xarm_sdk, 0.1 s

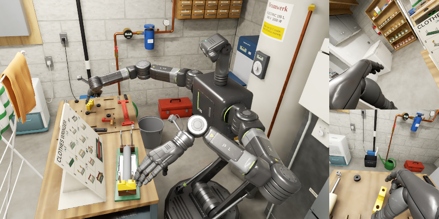R 594 -602 81, 39 -22 -90, -49 -87 0, 61, tips 15 -5 124, 15 98 125, 6 44 74, -10 40 66, -21 39 60. L 496 330 273, 34 7 -94, -92 -18 -35, 96, tips 15 12 123, 21 -106 124, 4 -106 125, -13 -107 122, -28 -104 102. Base. Camera 682 844 881, -34 -77 -54, -92 38 3
right.set_servo_cartesian([593.6, -602.2, 81.1, -180.0, -26.3, -29.1])
right.set_gripper_position(541)
right.move_thumb(14.6, -5.1, 124.3)
right.move_index(14.7, 98.3, 125.2)
right.move_middle(6.2, 43.6, 74.4)
right.move_ring(-9.5, 39.7, 65.7)
right.move_little(-20.9, 38.9, 59.8)
left.set_servo_cartesian([495.6, 329.6, 272.6, -159.8, 0.0, -78.8])
left.set_gripper_position(850)
left.move_thumb(15.1, 12.0, 123.1)
left.move_index(21.1, -105.7, 124.2)
left.move_middle(4.0, -106.2, 125.3)
left.move_ring(-12.5, -106.9, 121.5)
left.move_little(-28.1, -104.4, 102.2)
base.move(0.0, 0.0, 0.0)

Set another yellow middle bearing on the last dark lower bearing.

right.set_servo_cartesian([594.0, -601.6, 59.6, -179.9, -26.1, -29.0])
right.set_gripper_position(517)
right.move_thumb(14.6, -2.1, 124.3)
right.move_index(14.7, 95.3, 125.2)
right.move_middle(6.2, 44.0, 74.6)
right.move_ring(-9.7, 40.6, 65.2)
right.move_little(-20.6, 38.9, 60.0)
left.set_servo_cartesian([495.7, 329.5, 272.6, -159.8, 0.1, -78.8])
base.move(0.0, -0.1, 0.0)
